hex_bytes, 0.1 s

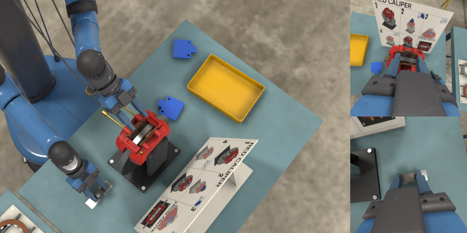R -193 1681 374, 45 82 -36, -63 0 -77, 40. L -58 1378 523, 55 71 -45, -64 0 -77, 45. Base. Camera 1716, 4 93 36, 100 -4 0

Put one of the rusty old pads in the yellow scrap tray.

89F80072080080080091F7AE80185880080080086A800800800
